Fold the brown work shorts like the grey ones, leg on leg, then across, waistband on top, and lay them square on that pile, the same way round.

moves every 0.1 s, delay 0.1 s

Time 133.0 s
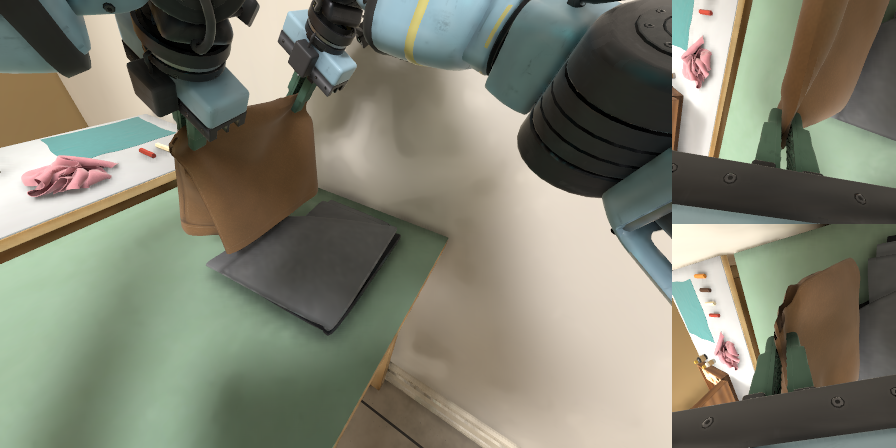C539 R478532379451579538569562461008e549513299 L453533335457577546569562461007e412498267 E491539

hold
hold
hold
hold
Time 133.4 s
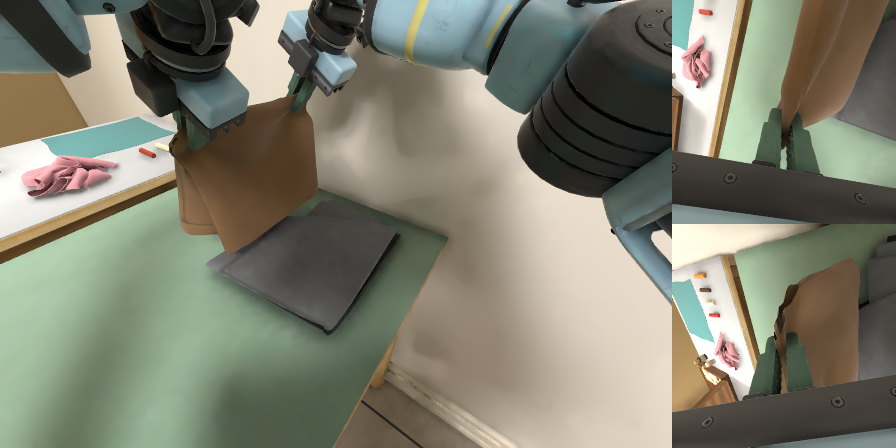C539 R478532379451579538569562461008e549513299 L453533335457577546569562461007e412498267 E491539

hold
R500505500 L500505499
R501510500 L501510499
R503512499 L502512499
R504511498 L504510498
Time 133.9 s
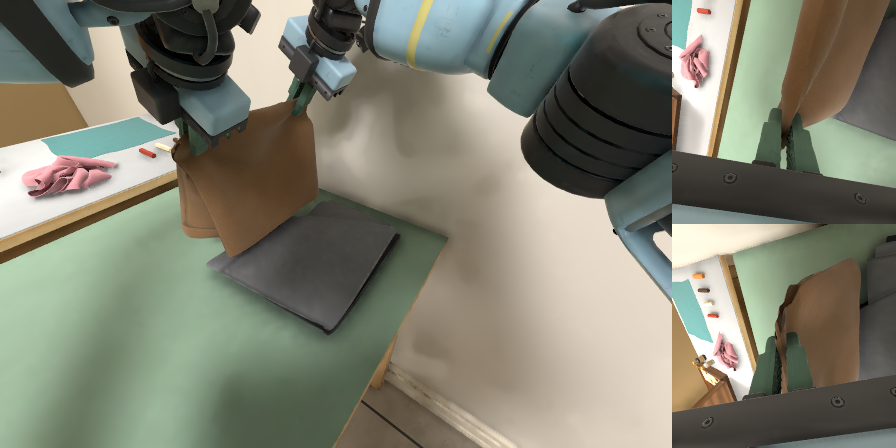C539 R478534379451579538569561461008e550513300 L453534335457577546569562461007e411499268 E491539

R508509495 L508508495
R512508492 L513508492
R516507490 L516508491
R516509490 L516508491
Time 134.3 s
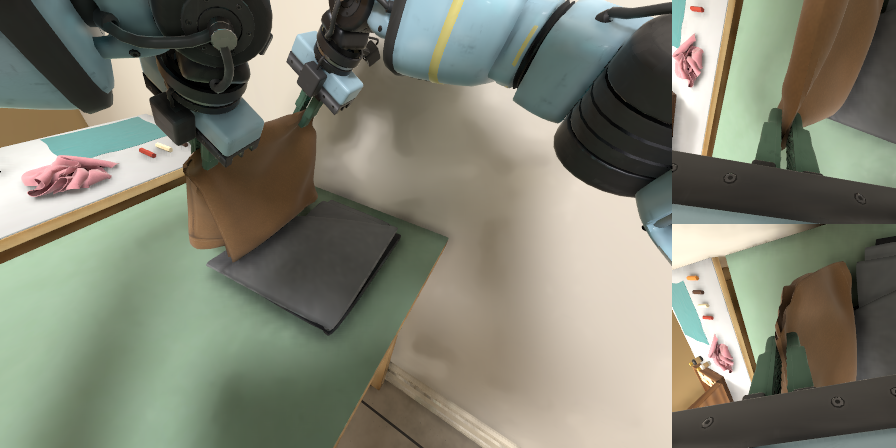C539 R481539377451578538569562461008e560514301 L456539333457577546568562461007e413500269 E491539

R515511491499500499500 L514510491499500499500
R513512492 L512512492
R511512492499500498500 L511512492499500498500
R510511493 L512511493
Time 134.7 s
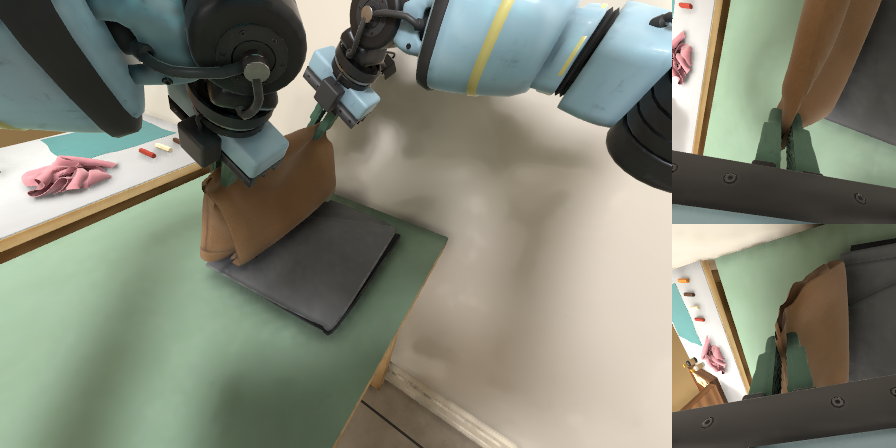C539 R487543374451579538569561461008e571514301 L462543329457578546569561461007e416501271 E491539

R509511494499500498500 L510511494499500498500
R509511495 L508511495
R507510495499500499500e508499499 L507509495499500499500
R506507496499500499500e505498499 L506507496499500499500
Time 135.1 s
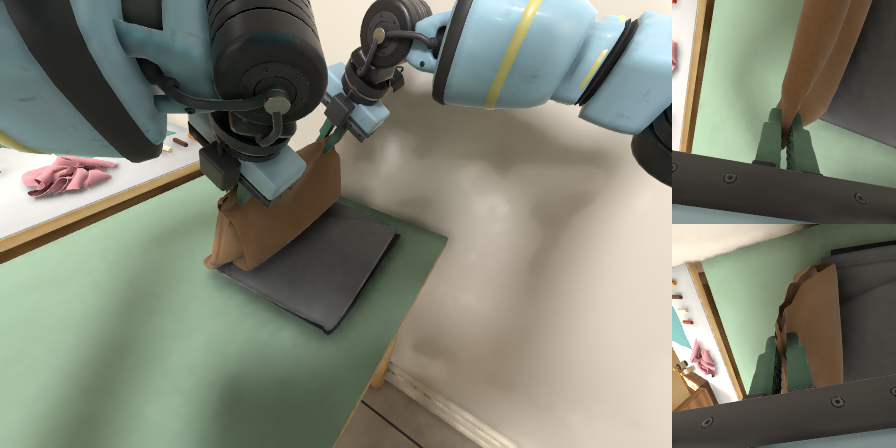C539 R492549371454581537571559460008e576514301 L467549326459580545571558460007e417503272 E491539

R503503497 L503504498500500499500
R501501500
L500500500
hold
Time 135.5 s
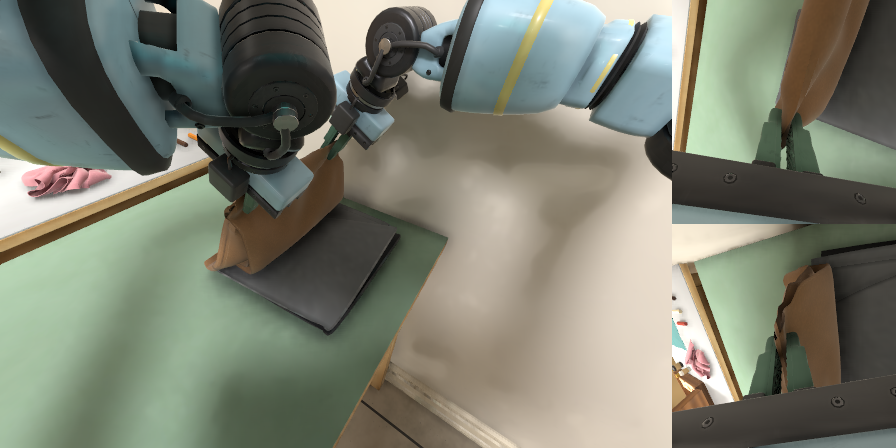C539 R494551370454581536571558460008e578514301 L468551325460580544571558460007e418503273 E491539

hold
hold
hold
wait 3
R504504497 L504504498
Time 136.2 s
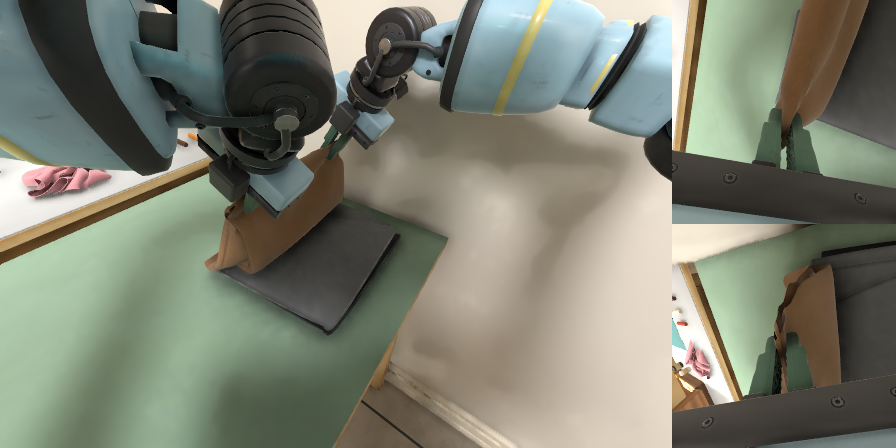C539 R494551370454581536571558460008e578514301 L469551325460580544571558460007e418503273 E491539

R508509495 L508509495
R511512493 L511512493
R512514492 L512514493
R513516492 L513516492
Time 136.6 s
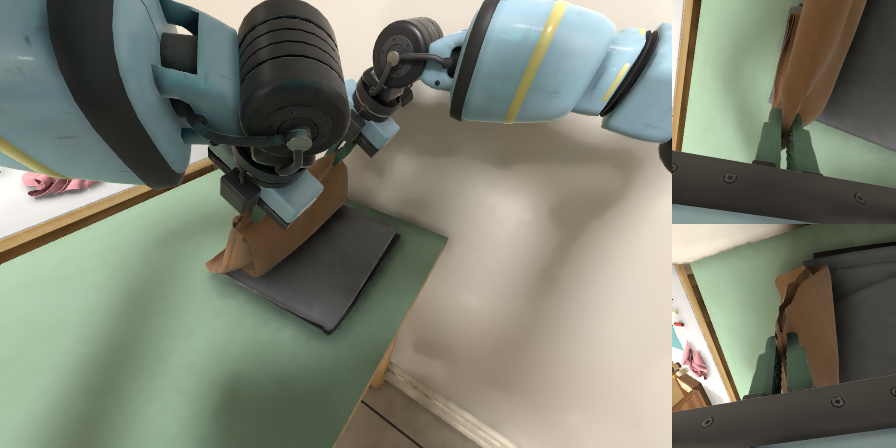C539 R497554368454581536571558460008e582515300 L472555323460580544571558460007e420504274 E491539

R514518492 L514518492
R515520491 L514519492e512504505
R515521490 L514520491
R514521491 L514520491
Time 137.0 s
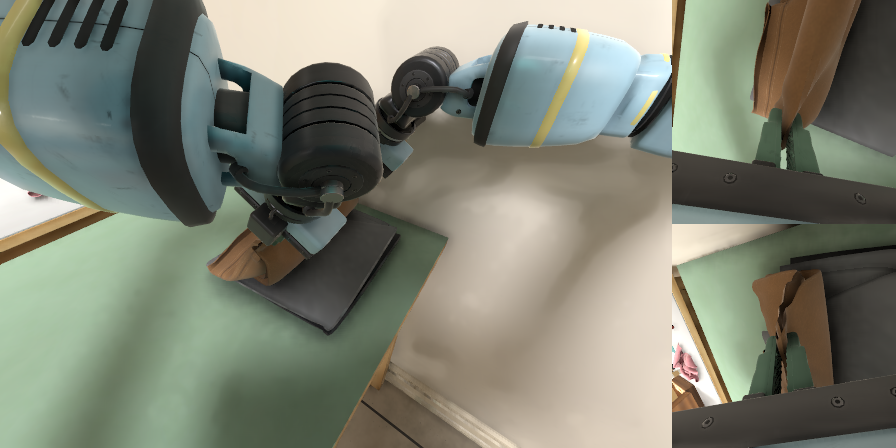C539 R502561365454581536571558460008e590518299 L477561321460580544571558460007e425507277 E491539

R513521492 L514522491
R513520492e513505496 L513521492
R513520492e514505495 L512519493
R512518492e512505496 L512518493
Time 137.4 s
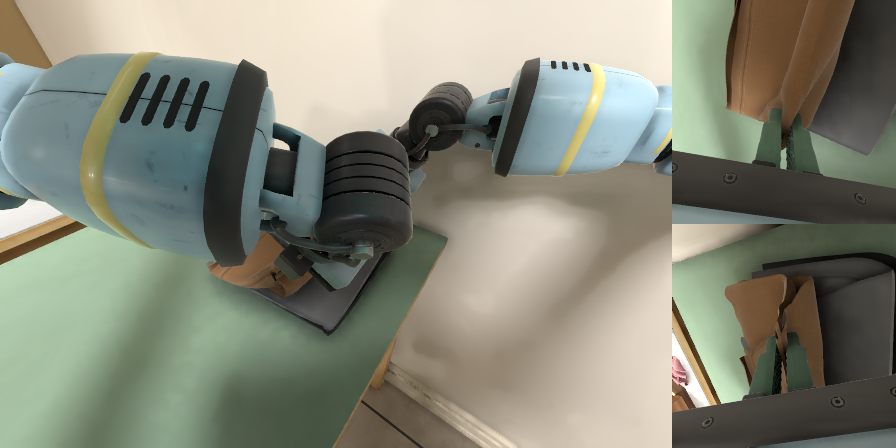C539 R509571361454581536571558460008e597521297 L483572316460580544571558460007e431511280 E491539

R511516493 L511517493
R509514494500500501500 L509515494500500501500
R507513495 L508512496
R504507498 L505506498
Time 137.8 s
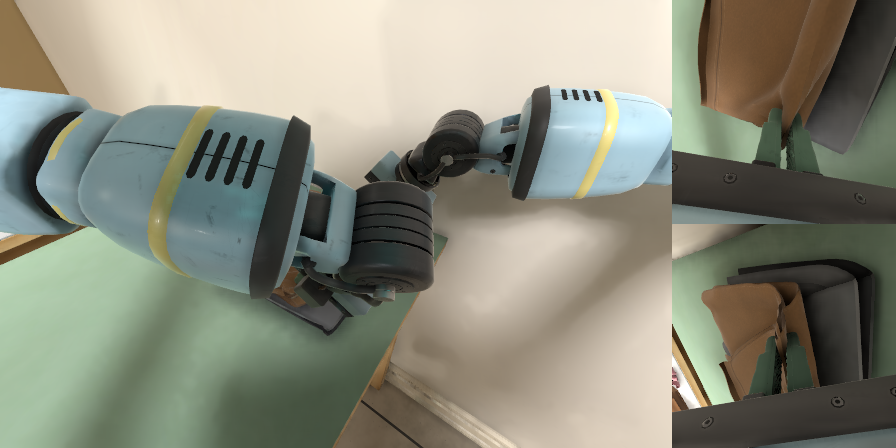C539 R513578358454581536571558460008e603523295 L488579314460580544571558460007e436515282 E491539

hold
R499500500
hold
hold
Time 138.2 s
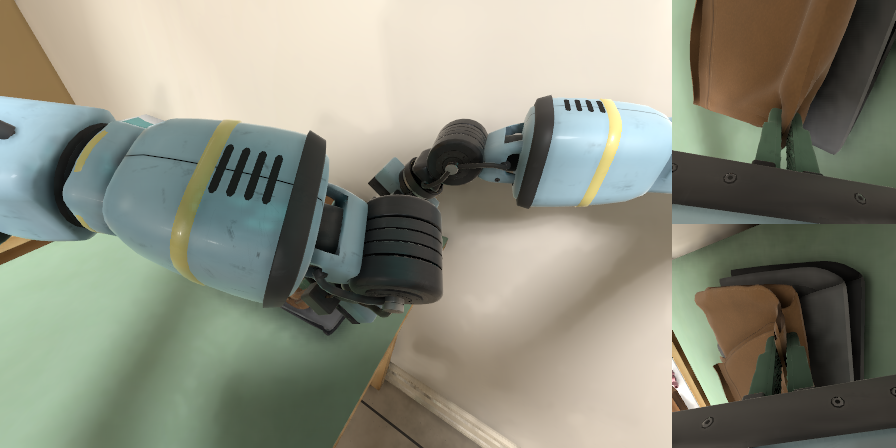C539 R515581357453581536571559460008e604524295 L490581313459580545571558460007e438515282 E491539

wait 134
R501500500500500500506 L500501500501500500510
R501501500500500500513 L501501500501500500513
R501501499 L502501499
R502501499500500500507 L502501499500500500507
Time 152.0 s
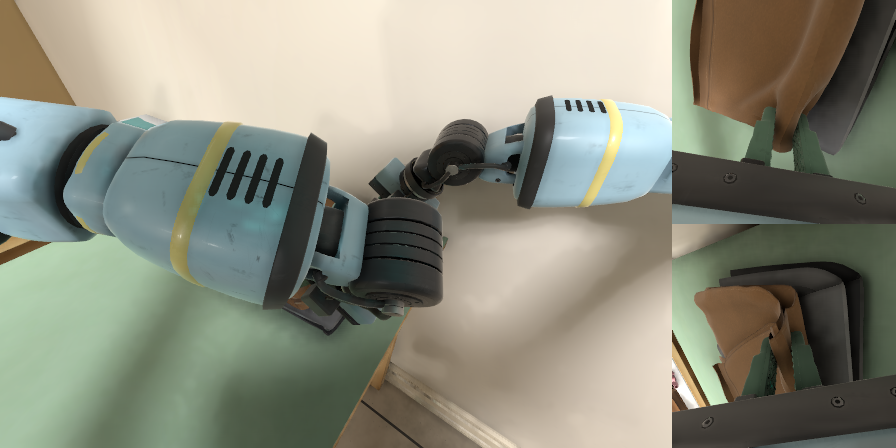C539 R515581357453581536571559460021e604524295 L490581313459579545571559461020e438515282 E491539

R502501499 L501501499
R502501499500500500505 L501501499500500500505
L501502499
R501501499 L501501499
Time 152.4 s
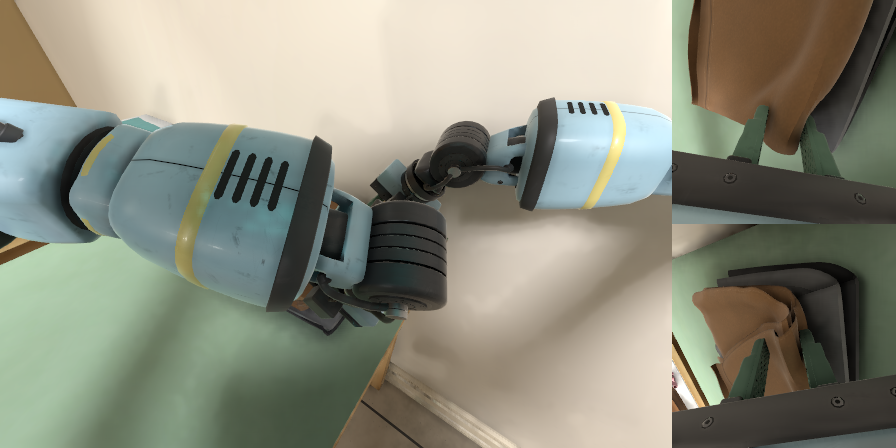C539 R516581357453581536571559460033e605525294 L490581312459579545571559461032e439516282 E491539

L501500500
R501500500 L501500500
R504498498 L504499498
R508496495 L508497495499500499500
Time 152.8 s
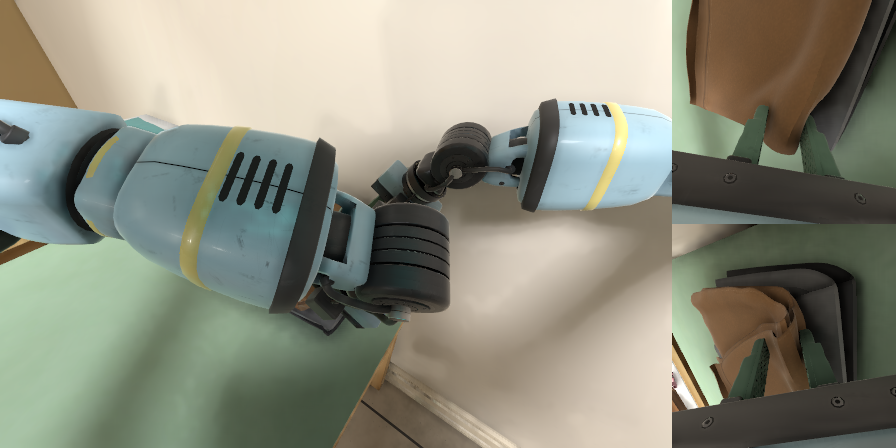C539 R516581357453581536571559460033e605525294 L491582312459579545571559461032e439516282 E491539

R510495494500500499500 L511494494
R511494494499500498500 L511494494499500499500
R510494494498500497500 L510494494498500497500
R509492494498499496500 L510492495498500496500
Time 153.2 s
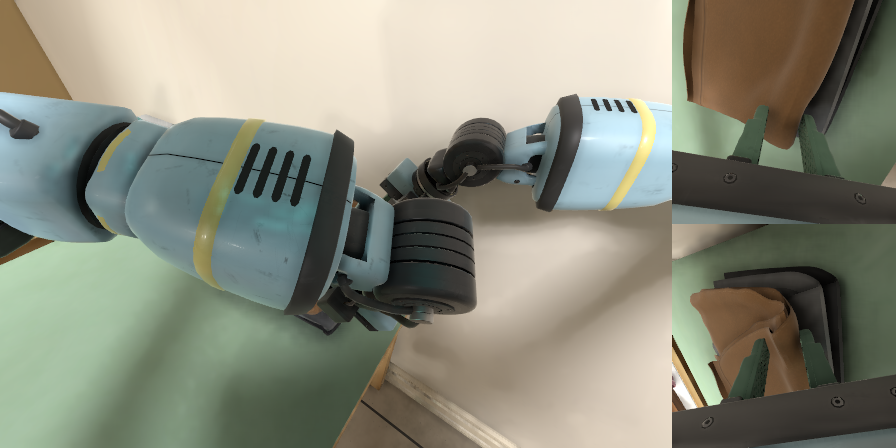C539 R520580355454581536571558460033e609524292 L494580310460580545571558460032e442515282 E491539

R509491495497499495500 L509491495498500495500
R509490496496500494500 L508490495497500494500
R507490497496500493500 L506489497496500493500
R504488498496500493500 L504488498496500493500
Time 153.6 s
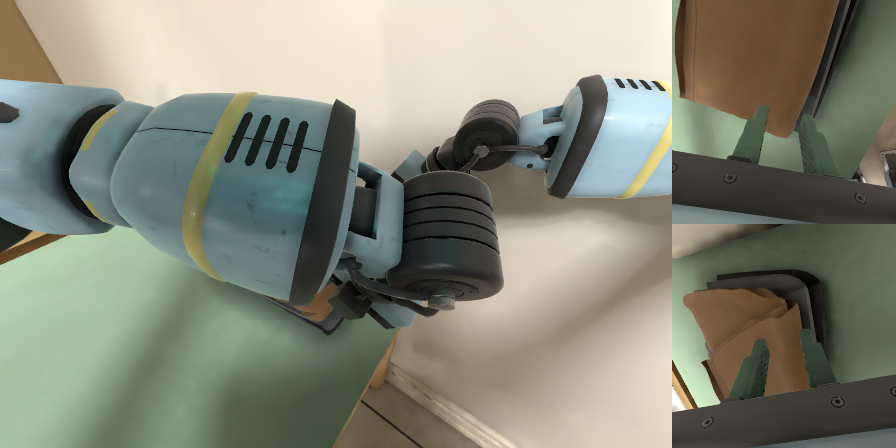C539 R524576352461586532576550458033e609521290 L499576307467585541575550458032e441514282 E491539

R501488499496500492500e486485503 L502488499496500493500
R500487500496500492500 L499487500496500493500
R498486501496500493500 L497486501495500493500
R496486502496500493500 L497486502495500493500
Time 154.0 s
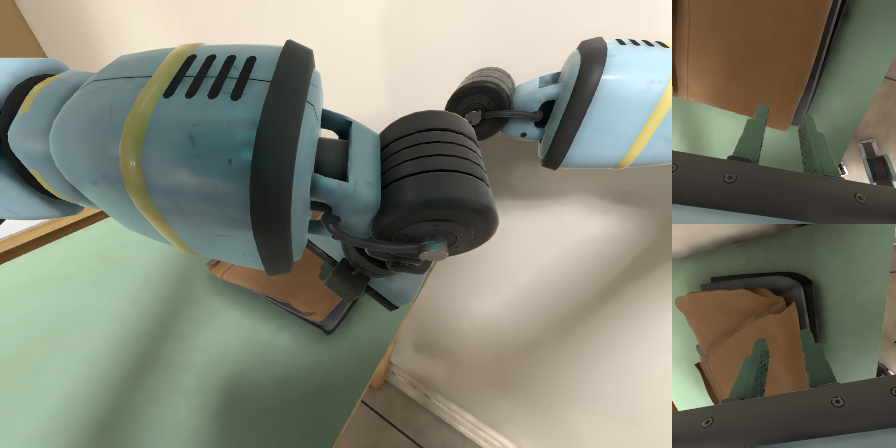C539 R525571351470591527580540456033e604515291 L500571307475590536580540455032e436514281 E491539

R496487502496500493500 L497487502496500493500
R496486503496500493500 L496487502496500493500
R496487503496500493500 L495487503496500493500
R495488503496500493500 L495488503497500493500
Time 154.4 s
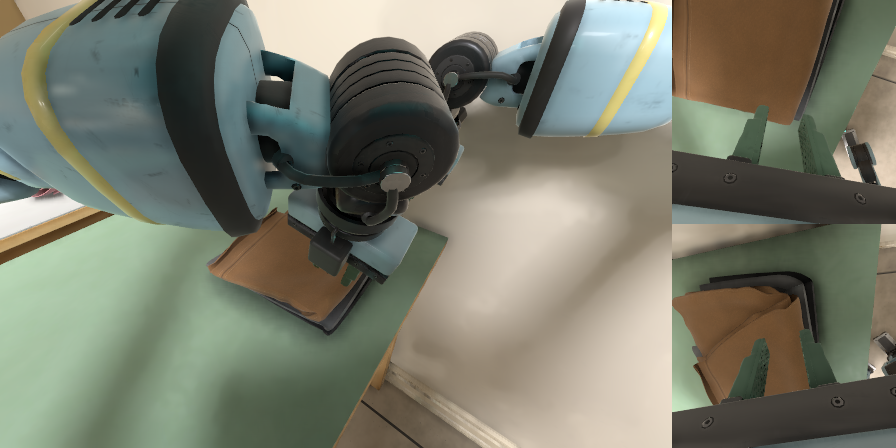C539 R524564352481596521584527453033e596511294 L499564308486595529584527453032e429514281 E491539

R495489504497500494500 L495490503497500494500
R495490503497500495500 L494490503497500495500
R495491503497500495500 L494490503497500495500
R494491504498500495500 L494491503498500495500e490498497
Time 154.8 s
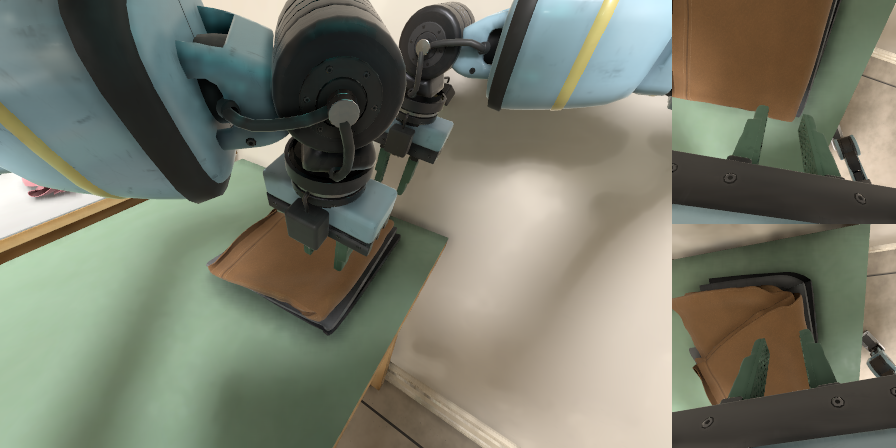C539 R522559353489598516586518452033e587508296 L497560309495597525586517452032e423514280 E491539

R494492504498500496500 L495493503498500496500
R496494503498500497500 L496494503498500497500
L498497502
R499500500
